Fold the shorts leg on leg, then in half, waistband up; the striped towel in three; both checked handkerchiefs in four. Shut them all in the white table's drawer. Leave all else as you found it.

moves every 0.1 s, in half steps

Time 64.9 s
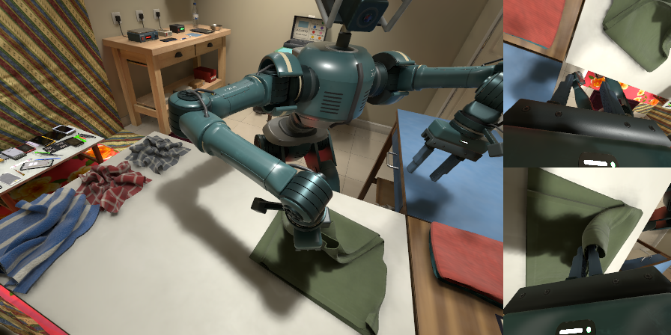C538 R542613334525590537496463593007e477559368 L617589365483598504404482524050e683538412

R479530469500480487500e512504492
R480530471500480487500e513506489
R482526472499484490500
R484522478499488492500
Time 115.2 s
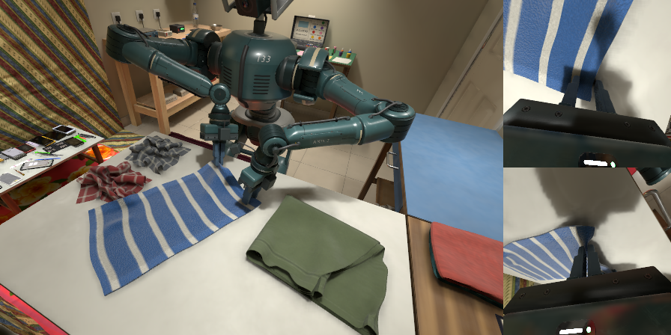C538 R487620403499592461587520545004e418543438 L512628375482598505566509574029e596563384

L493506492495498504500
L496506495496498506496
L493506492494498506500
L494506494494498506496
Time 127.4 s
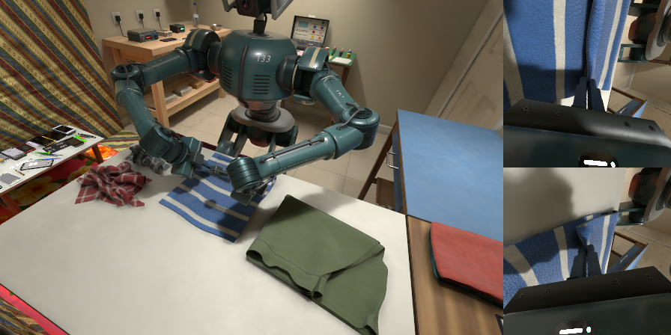C538 R480622401550573546518439577004e414570439 L516623382518576563546437563005e574566378

R499502496 L499502498
R496506495 L498506494
R496508495 L497508492
R496508493 L497508492
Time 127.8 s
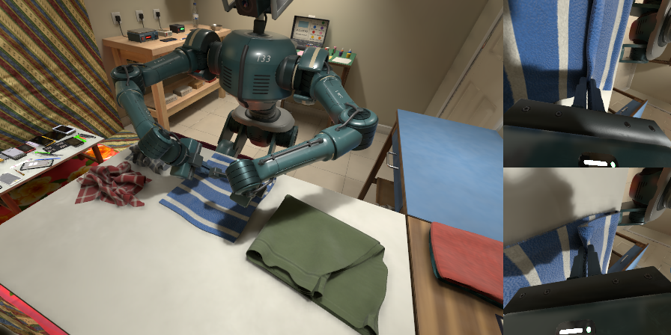C538 R479623400550573546518439577004e415570438 L515624381518576563546437563005e573566378

R495506491500500500510 L497506492500500500510
R495504491500500500504 L497504492500500500503
R496502495500500500508 L497502492500500500505
R499500496 L498500494
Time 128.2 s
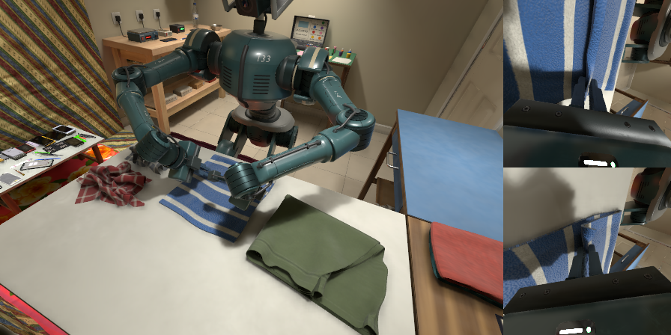C538 R478624398550573546518439577009e416571438 L515625380518576563546437563013e571567378

R499498496500500500514 L499498496500500500511
R499496496 L497496499
R497496497500500500507 L497494497500500500507
R496494495498500501500 L496492495498500501500
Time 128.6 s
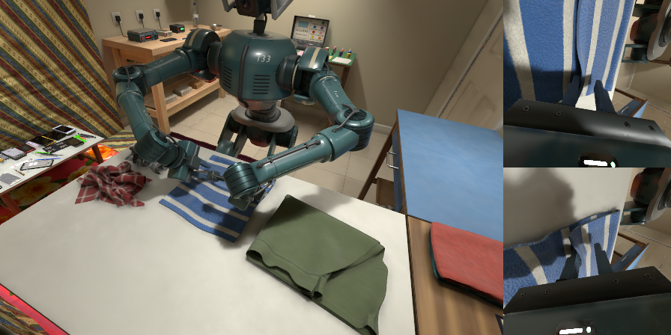C538 R478623398550573546518439577030e416570438 L514624379518576563546437563030e571567378

R496490493494502502504 L497488492494498502503
R494480487491504503500 L494480487491498503500
R492472482489504506504 L492474482489498506504
R488472477489504506500 L488472477487498506500e502474499
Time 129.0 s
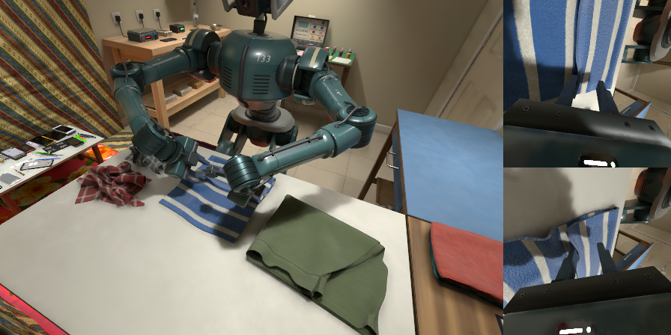C538 R477620395549577541521444580037e415567438 L513620376515579559546442567037e571564378

R487476473487504506500 L487476473487496506500
R484486472485506507500 L485484474485496507500
R486494471484506510500 L484494472484498510500
R485500469484506510500 L485498469482498510500
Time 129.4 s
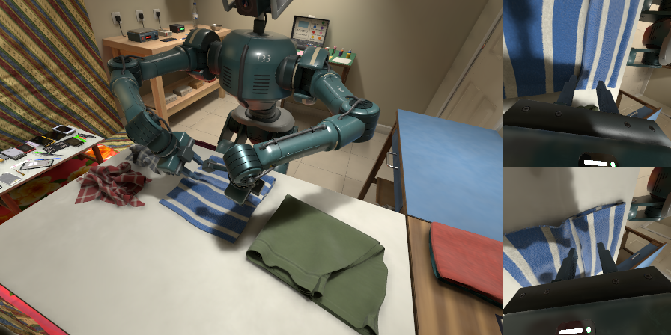C538 R474616390546583531527453584037e414563438 L510617371509586551548451573037e572561378

R485500467484506508503 L485500467482496508503
R482502466482506508500 L484502465482496508500
R481502464482506510500 L481502464482496508500
R481502462482506510500 L479502463482496510500
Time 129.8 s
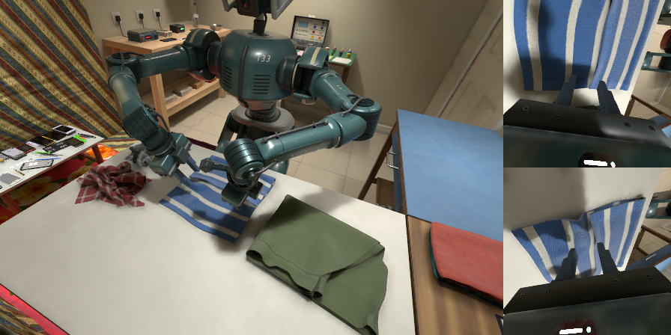C538 R470616382542589519533466588037e414561439 L507617364502592539548464580040e572560378

R480502460482506508500e499484503 L478502461482496510500
R478504459482508508500 L480504458482496508500
R477504457482508508500 L479504456480496509500
R478506455484506510500 L478506455480496511500e491492499
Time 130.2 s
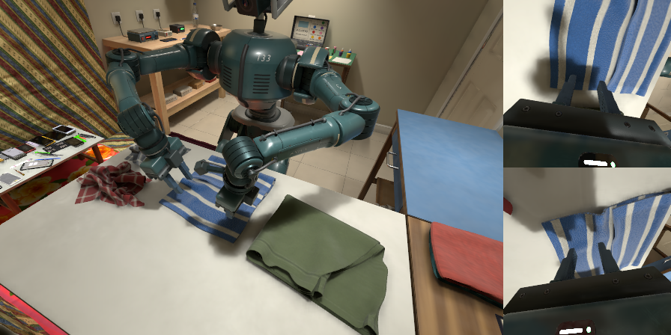C538 R466617374537593505540479590040e414559439 L502617355495596527548479585040e570559378

R478506455484506510500 L479506456482496510500
R480506460485504507500 L480506460485498507500
R483504468487504506500 L483504468489498506500
R489506479491502503500 L487506479493498504500
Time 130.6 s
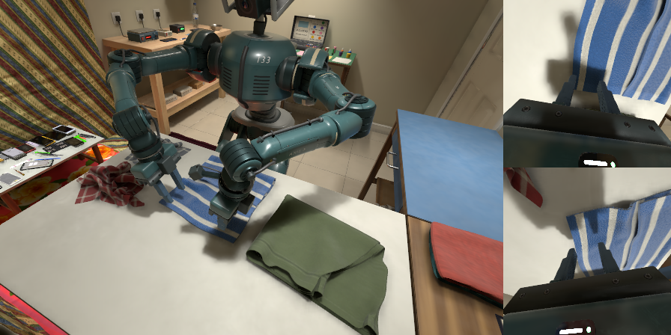C538 R462618366532595496543490590040e416559437 L498618348490598518548489587040e568559378

R493504485494502502500 L493504485494498502500
hold
L499500498498500501500
hold
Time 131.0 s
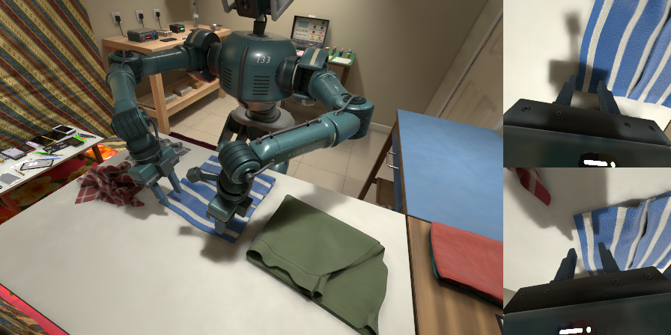C538 R460619364531595492544493590040e416559437 L497619345488598514547493588040e567559378

hold
R498504501 L497504499
R496508501501502502500 L497508499
R495516504501504502500 L497516497500498500500
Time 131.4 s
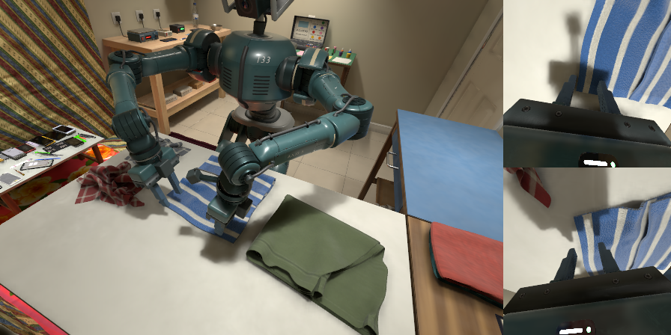C538 R460620364530595492545494589040e416560437 L497620345488598514547493588040e567559378

R495520504501504504500 L495522497500496500500
R493524504503504503500 L495526497500496500500
R494522502503506501500 L497524497500496500500
R496520501501506502500 L499522498
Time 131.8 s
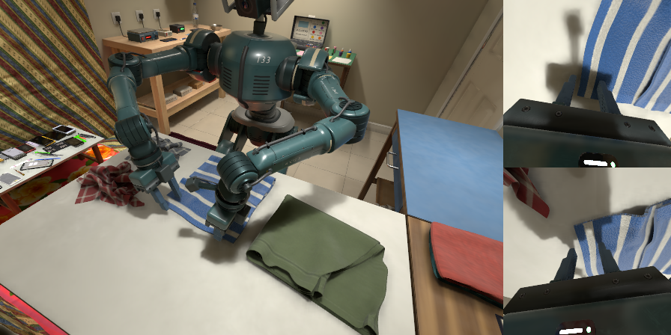C538 R459624365528596492548493587040e415561438 L496625344487598514544493589040e566562377

R498518501 L498518501
R500516500 L498516501
R500512500 L500512500
R500508500 L500508500
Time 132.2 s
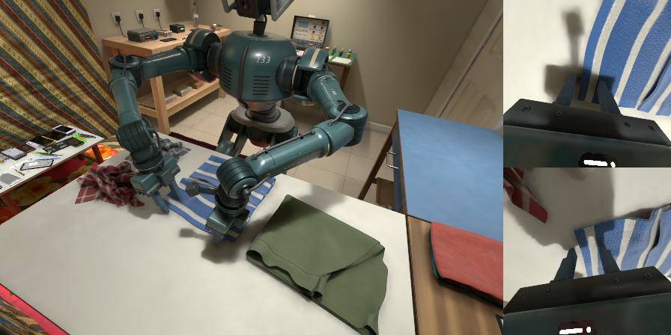C538 R459627365527596492549494587041e416562437 L496628345487598514544493589040e566564378

L502504499
R500504500 L500504500
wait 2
R501504502502500499497 L501504502500500500497
R501506504 L501506502
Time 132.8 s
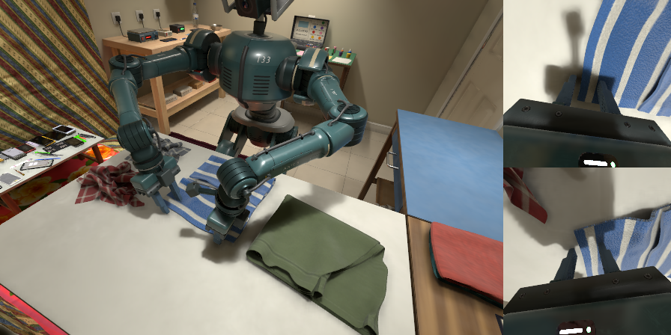C538 R459627365527596492549494587039e416563437 L496629345487598514544493589038e566564378

R502506506502500499496e499492498 L503506503502500499496
R504506507502500499496e500492500 L504506505
R504506507502500499496 L504506505502500499496
R504506507502498499496 L502506506
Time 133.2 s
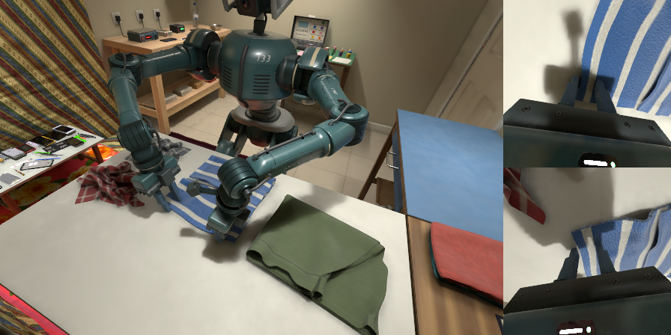C538 R459627365528596492549493587032e415561438 L496629345487598514544493589030e566564378

R504506507504498499496 L502506506501500497496
R504506507504498499496 L503506508503500497500
R504506507506500498496 L502506506504500499496
R504506507506498498496 L504506505506500498500
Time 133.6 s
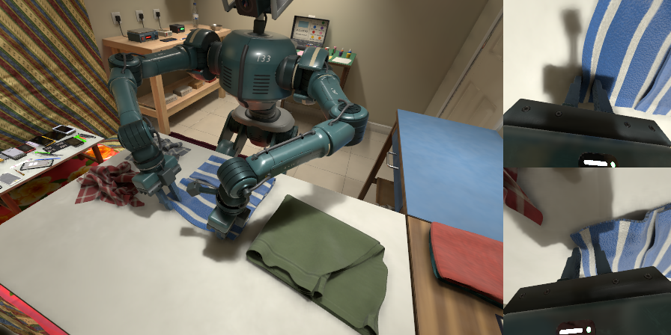C538 R459627366528596494549491587025e415561438 L496629346488598516544491589022e566564378

R504506507506498498496 L504506505506502498496
R505506509506498498500 L504506507505502496500
R507506508507498496496 L503506508505502496496
R508506510509496495500 L503506509507502496500
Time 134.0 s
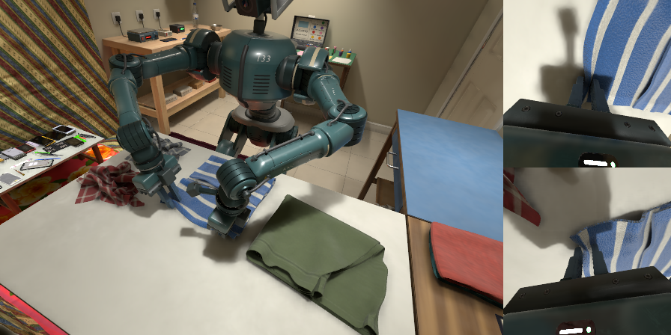C538 R460627367530595496548488587018e416562437 L497628347490598518545488589015e565564378

R507506508507498496496 L503506508508500497496
hold
R504506505502498499496 L501506504502500499497
hold
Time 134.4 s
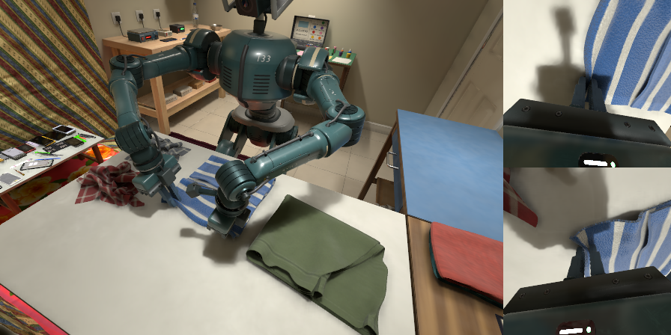C538 R460627368531595499547486587011e416562437 L497628347491597521545485588008e564564378

R503506503502500499497 L501506502502500499497
hold
R500506500502500499497
R500506500
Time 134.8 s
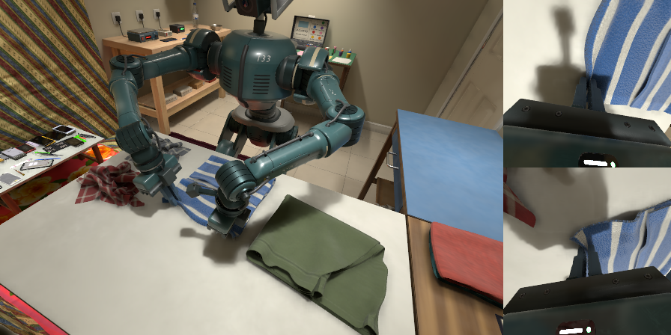C538 R461627368532595499547485587005e416563437 L497628348491597522545485588005e564564378

hold
L501506502500500500505
hold
R500506500500500500505
hold
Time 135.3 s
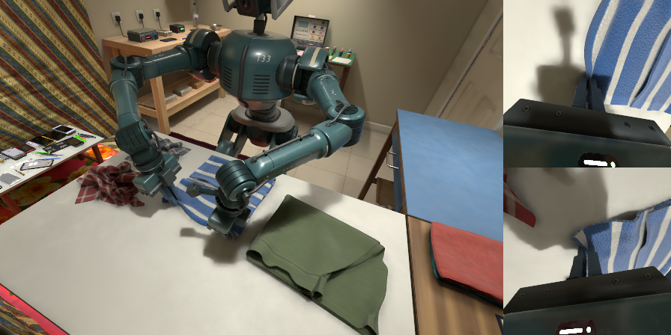C538 R461627368532595500547485587005e416563437 L497628348491597521545485588005e564564378

R500504500 L501504502499500498500
R501502502498498501500 L501502502
R501496504497498499500 L502496506499502496500
R503490503497498497500 L503488508496502495500
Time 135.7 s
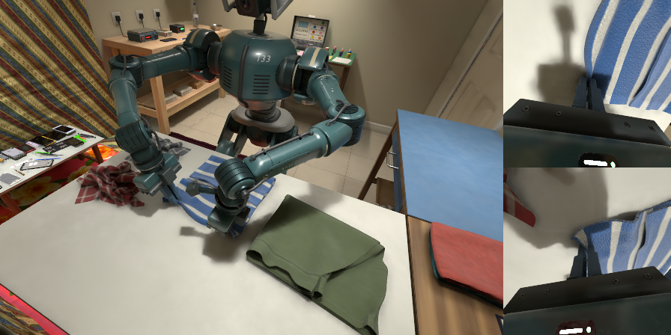C538 R461627368532595499546485588005e416562437 L497628348493598520545485588005e565564378

R504482507497496497500 L506480511496502493500
R506476511494496496500 L506474513494502494500
R507470515493498498500 L508468518492500496500
R510468518492500501500 L510464522492500501500e530468502
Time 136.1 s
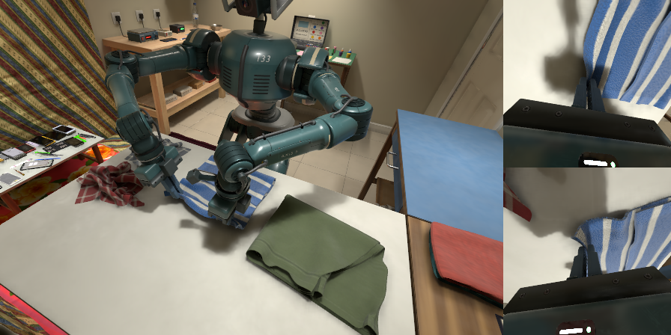C538 R462622370534594496544488589004e412560440 L499623351496599516545487588005e567560378

R513464521491502505500 L512462523491500505500e539468504
R513464525491504505500 L513464525491498505500e542478505
R513462527491504505500 L513464527491498505500
R515468531491504505500 L514468529491498503500
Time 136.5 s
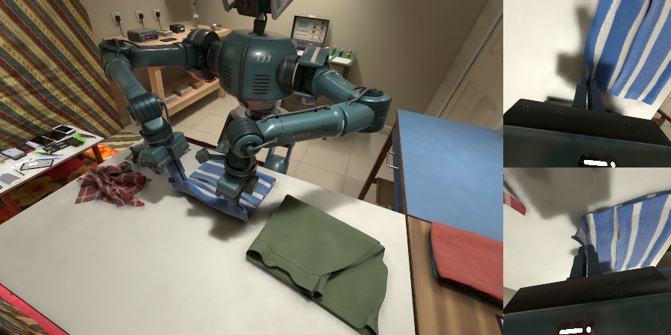C538 R465614376530595488547496588004e408554444 L502614357492599508545496589005e576555379

R517470532491502505500 L515470531491500505500
R516472535491504505500 L517472532489500506500
R516472535491504503500 L519474536489498506500
R519474538491504505500 L519474538489498504500
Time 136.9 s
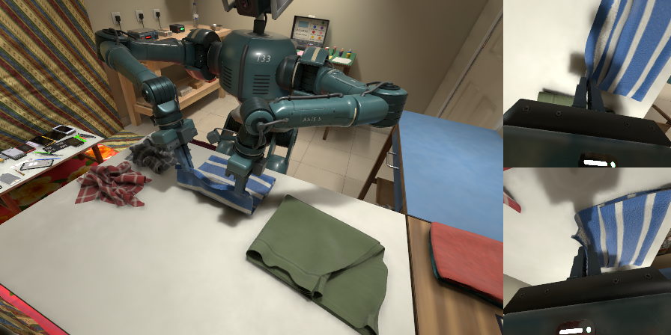C538 R468609382527595482549503587004e405548448 L505609363489599501544504590005e584552381

R520478540491504505500 L520478540491500503500
R520482540489504506500 L520482540491500505500
R519492538491502505500 L519492538491498505500e539492514
R519502536491502505500 L519502536491498505500e534494514
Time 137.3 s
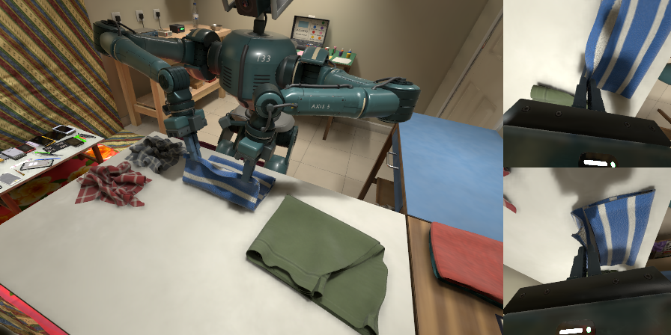C538 R473605391522594474551512585004e403543452 L509605372485599493543513589005e592550383

R518512534493504504500 L518514534492498503500
R518520534493504504500 L518522534492500503500
R518526534493502504500 L518526534492500503500
R517530532492502503500 L517530532493498504500
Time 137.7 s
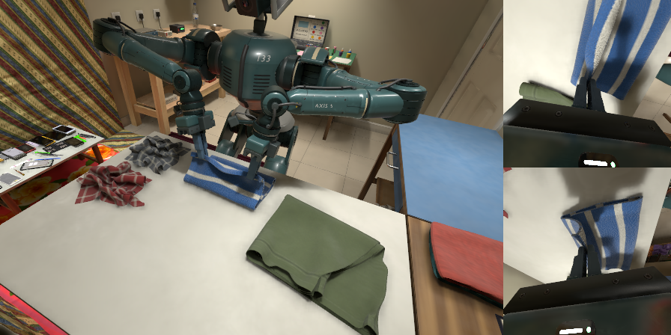C538 R477609398519593468552518583004e403542452 L513610379483598487542519589005e598551386

R515530533492502503500 L517530532493498504500
R515530533493502504500 L517530532493500504500
R517528532493502504500e511500488 L515528531492500503500
R517528530495504504500 L515528531494498502500
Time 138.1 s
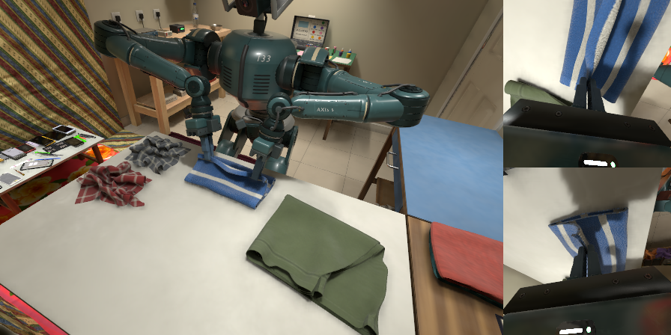C538 R480615405516592463553524581004e404543450 L517616385480596482541525588005e602554387

R513526527494502502500 L513526527494498502500
R511524526496502501500 L513526525494500502500
R509520520496502501500 L511522520496500501500
R510516516 L510516516496500501500
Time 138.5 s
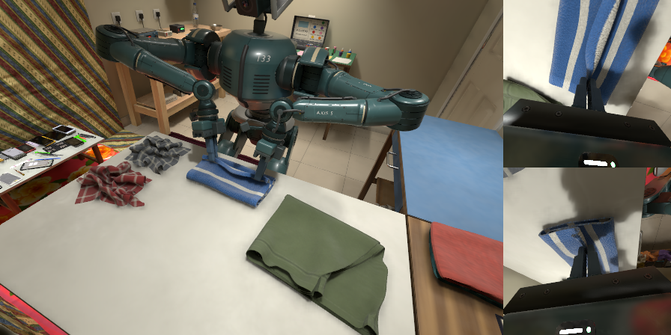C538 R482620410514591460554526580004e406545448 L519621390479595479540528587005e604557388

R506512511499500503500 L506510511
R503508508499500503500 L504508507
hold
hold
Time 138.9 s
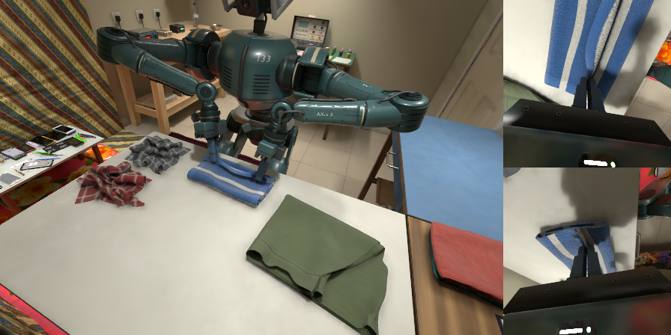C538 R483622411513591460554527580004e407547447 L520622392478595478540529587005e605558389

hold
R500500500
R500500500500500500510 L500500500500500500510
R500502500500500500504 L500502500501500497504
R501502502502500499506 L500502500501500497506
R501504504 L501502502503500497500
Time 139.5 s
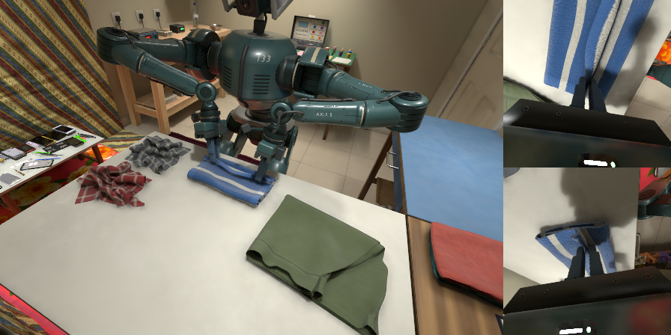C538 R483622411513591460554527580012e407547447 L520622392479596479540528587008e604558388

R503502503503498497511 L502502506503500495515
R504502505503498497500 L502502506504500494500
R502500506504498499504 L503502508504500494504e490488495
R505500509506498498500 L504498507506502492500e492488494
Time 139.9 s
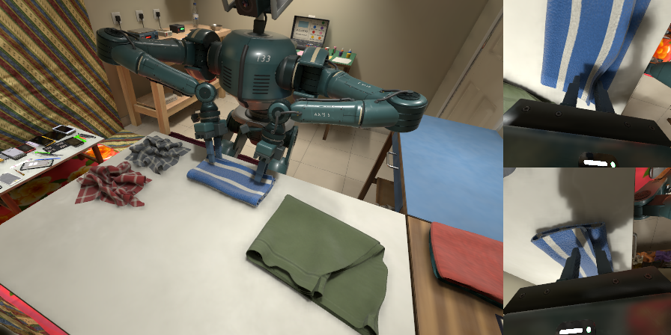C538 R484622412515591462554525581026e406547447 L520623393482597481541524588027e603557388

R506496511505498496503 L506496511508502491503e490492495
R506494513505498496500 L506496513508500493500e495494497
R507494515506498498503 L507494515506500494503
R506492513508498497500 L507490515506500494500
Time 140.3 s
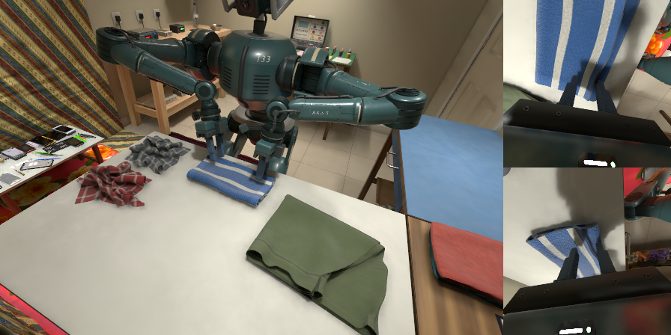C538 R485621415518592466553520583033e406547447 L522622395488598487543517589033e601555387

R504488513507498496500 L503486514509500495500
R498480513505498496500e492482513 L500480513508500497500
R495472516505498496500 L496472514508502499500
R491466518506498498500 L493464517506502500500
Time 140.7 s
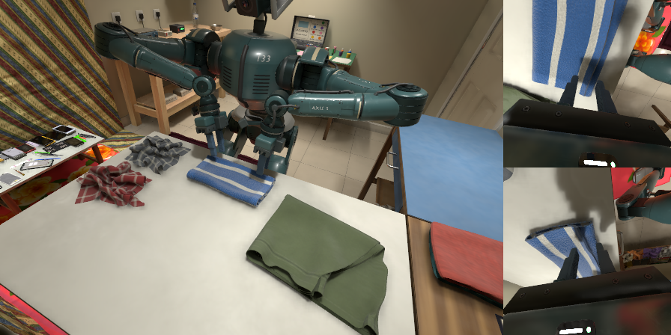C538 R485617418521593471552515584033e404544450 L522618398491599492544511589033e600553387

R489468517508498497503 L489464517506500500503
R486472513507498496500 L486470513506500500500
R481476513505498496500 L483476512506500500500
R475480513 L477480512504500501500
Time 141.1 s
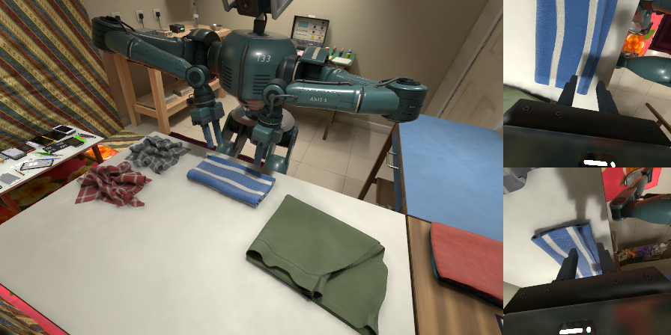C538 R482611421524594475551510585036e400541456 L519611401491600497544507590036e598550386

R469484515502500499500 L469484515503500503500
R461488515504502499500 L460486518
R455488517 L452486520501498504500
R450488521501502497500 L446486522
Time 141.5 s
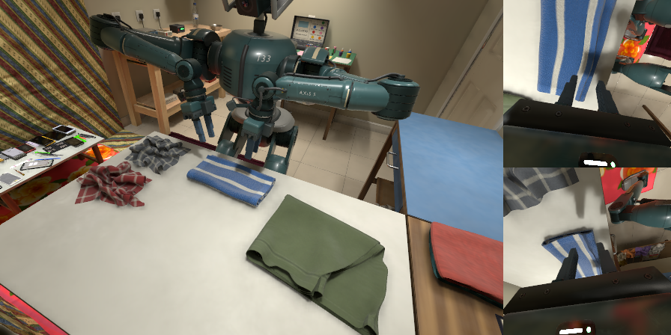C538 R474608424524594476552508585036e394542466 L511608405489599498543507590036e589548383

R449488524e466504573 L443488526503498503500
R445490525501502497500 L439490527
R444490523 L438492528503500503500e429486490
R444492523502502499500 L436494528e428488493
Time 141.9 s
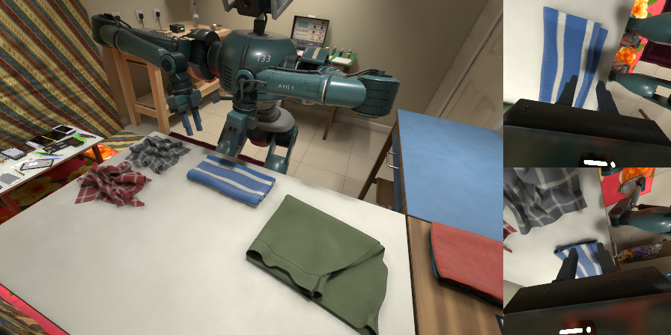C538 R465606428525594476553507585036e387544482 L501606409488599499543506590036e575545380

R446494522502502499500 L439494525501500504500e432490498
R448498522 L443496526e437492500
R450498521502502499500 L445496525501498504500
R455500522502502499500 L447500524
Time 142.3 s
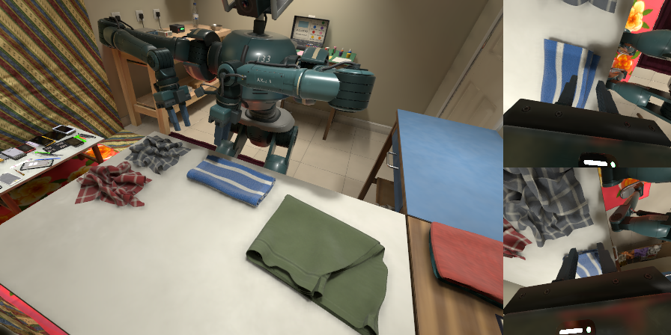C538 R452605434526594477554506584036e383549497 L487605416485599501542506591036e561544380

R456502521502502499500 L451502523
R456504521500502500500 L451504525503498501500
R456506521500504500500 L451506525
R459508522 L452508527501498502500
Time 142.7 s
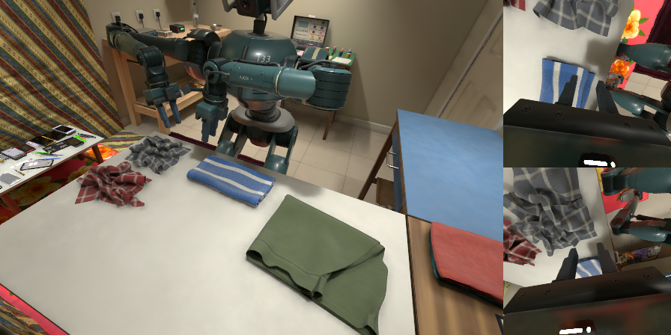C538 R444605438526594477555505583036e383554510 L478605420485599502541505591036e549544381

R459510522500502500500 L454510526
R459510522500502500500 L455512528501498502500
R459512522500504500500 L453512529
R459514522501504502500 L455514528e453502516
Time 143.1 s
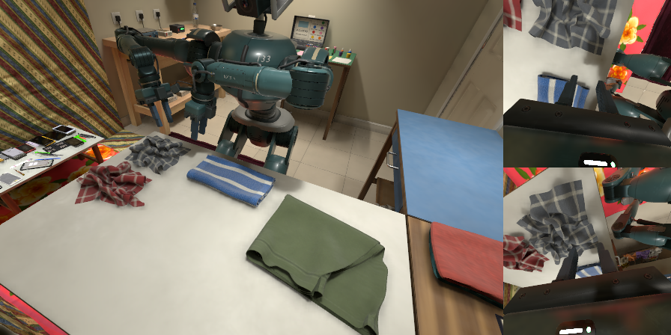C538 R436607443526594477557505582036e385559522 L468608426484599502540505592036e538546384

R462516524 L455516528501500502500e455502517
R463516521500502500500 L458516527
R467516520500504500500 L460516526501498502500
R472514518 L467514522
